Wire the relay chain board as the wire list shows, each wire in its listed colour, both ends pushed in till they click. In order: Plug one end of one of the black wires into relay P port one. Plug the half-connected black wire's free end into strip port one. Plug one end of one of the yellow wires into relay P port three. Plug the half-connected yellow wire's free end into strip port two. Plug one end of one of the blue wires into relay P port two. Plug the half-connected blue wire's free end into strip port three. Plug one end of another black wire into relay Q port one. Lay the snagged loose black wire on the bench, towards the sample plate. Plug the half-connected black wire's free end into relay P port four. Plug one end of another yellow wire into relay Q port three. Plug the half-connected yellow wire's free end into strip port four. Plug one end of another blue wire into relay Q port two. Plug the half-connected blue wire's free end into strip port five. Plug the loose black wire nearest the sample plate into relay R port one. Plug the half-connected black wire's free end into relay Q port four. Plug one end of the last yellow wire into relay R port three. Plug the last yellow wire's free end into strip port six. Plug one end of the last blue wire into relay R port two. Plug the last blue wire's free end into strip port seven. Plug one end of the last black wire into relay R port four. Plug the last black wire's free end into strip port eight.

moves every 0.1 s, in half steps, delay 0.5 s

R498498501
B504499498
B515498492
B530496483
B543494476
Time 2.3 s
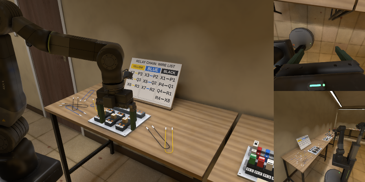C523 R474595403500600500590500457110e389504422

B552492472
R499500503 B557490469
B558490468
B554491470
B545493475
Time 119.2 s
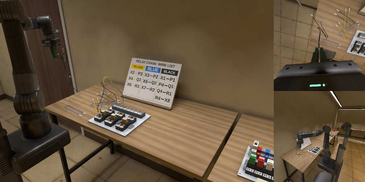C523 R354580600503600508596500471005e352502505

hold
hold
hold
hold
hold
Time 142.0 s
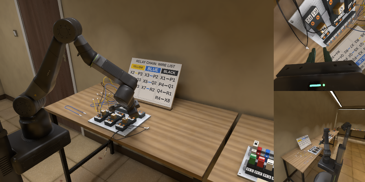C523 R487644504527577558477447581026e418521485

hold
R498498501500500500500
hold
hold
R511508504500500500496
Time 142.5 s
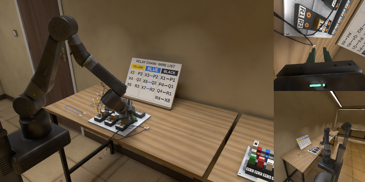C523 R488648500551573546513441580026e416521483

R523518507
R532530507499498503500
R536536505499498503500
R535540508
R530538508499500503500
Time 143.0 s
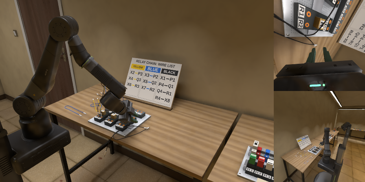C523 R489648500551573546513441580026e417521483

R522536505
R512532503
R504522500
R499512498
R497504499
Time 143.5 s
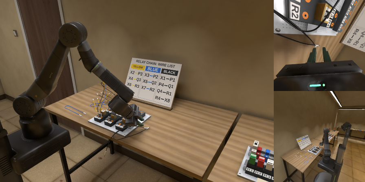C523 R498657502549574546514441580022e428530484

hold
hold
hold
hold
R497502499500498500479
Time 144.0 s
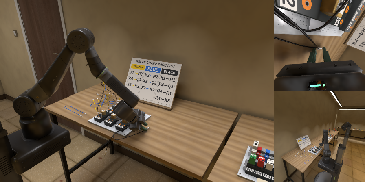C523 R501663503549574546514442580021e432534484

hold
hold
hold
hold
hold
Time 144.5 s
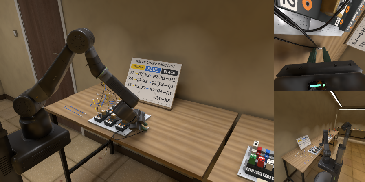C523 R501663503549574546514442580021e432534484

hold
R498492501
R498482501
R496470502
R496464502
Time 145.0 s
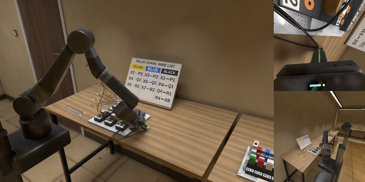C523 R501664502548574546513442580005e433535484

R498474501
hold
hold
hold
hold
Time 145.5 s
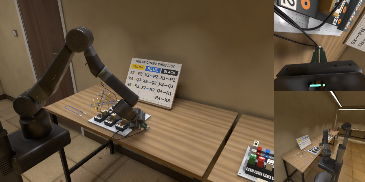C523 R501660503548574546513442580005e429531485

hold
R506480495493490490500
R514462491484478481500
R514458491477468475500
R513462494471460472500
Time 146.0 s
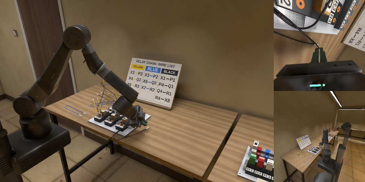C523 R501658503548574546513442580005e428530485

R514464496470456470500
R514466496469456473500
R511470495469456473500
R509472496469456473500
R509472496469456473500
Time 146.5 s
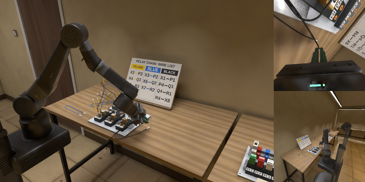C523 R504651501550573546490452587005e424527485

R509472496467456473500
R507474497467456473500
R507476497467454473500
R506478495468454475500
R506478495468456475500
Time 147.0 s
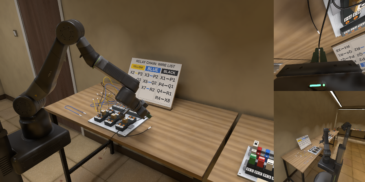C523 R507643500551573546445487583005e421524485

R505478496468456475500
R505480496468454475500
R506480495468454475500
R507480492468454475500
R506480493467454476500
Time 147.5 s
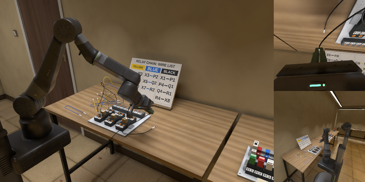C523 R510636498549575544417525550005e419522486

R506482493467456476500
R506482493467454478500
R506482490467454478500
R506482490467454478500
R506482490467454478500
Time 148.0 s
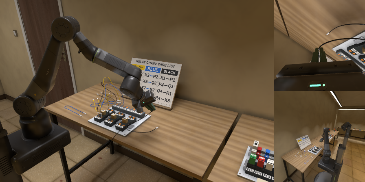C523 R512631497548576543415553501005e417521487

R508482489467454478500
R507484488466454479500
R507484488466454481500
R508482489466452481500
R510482489466452481500
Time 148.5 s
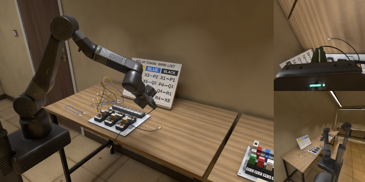C523 R514627494547579539439561450005e416520487

R509482487466454481500
R509482487466454481500
R509480487466452481500
R510482489467452482500
R512482488465452483500
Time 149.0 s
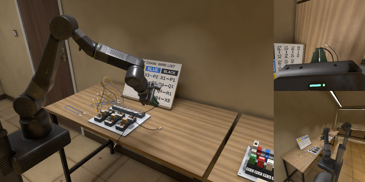C523 R517622491546582535481547414005e415520488

R514480487465452483500
R512478488466454485500
R512478488466454485500
R512478488466452485500
R514478487465452486500
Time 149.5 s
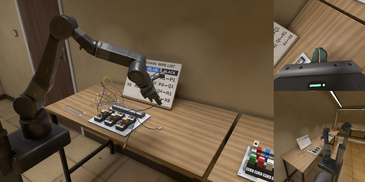C523 R520618488546584529528517406005e415520488

R515478489465452486500
R515478490465452486500
R515476489465452486500
R515476489465452488500
R515474490464452490500
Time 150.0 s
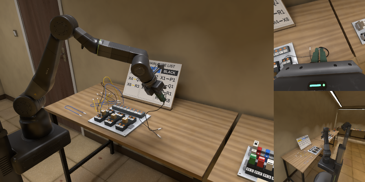C523 R524612484546586523567483428005e415520488

R515474490464452490500
R515474490464452488500
R515474490463452491500
R516474492463454491500
R518474491463454491500
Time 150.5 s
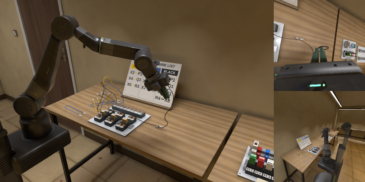C523 R529607481548586516586457474005e416520489

R518472491463452493500
R516470492462452494500
R516470492462454494500
R516470492462454494500
R518470491461454496500
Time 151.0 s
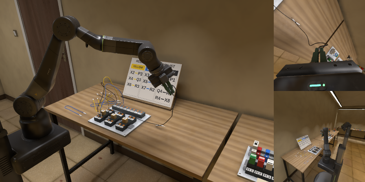C523 R534600479550586507582450530005e417521490

R518468491461454496500
R518466491461454496500
R520464491459456497500
R520464491462460498500
R513476494475474499500
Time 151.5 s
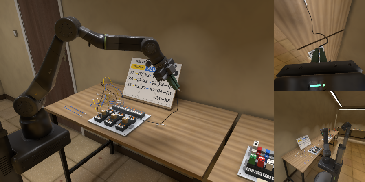C523 R539593476553585499555467577005e419523491

hold
hold
hold
hold
hold
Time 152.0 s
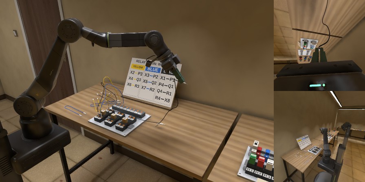C523 R545584474556582491519498598005e421524492

R496498500
hold
hold
hold
hold
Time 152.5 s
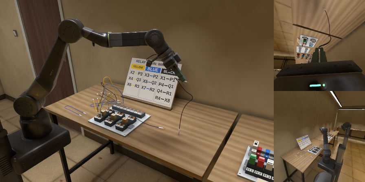C523 R545584474556582490517500599005e421524492

hold
hold
hold
hold
hold
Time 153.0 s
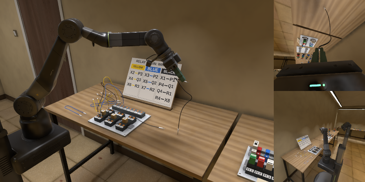C523 R545584474556582490517500598005e421524492

hold
hold
hold
R513498518499504498500
R533502537498508496500
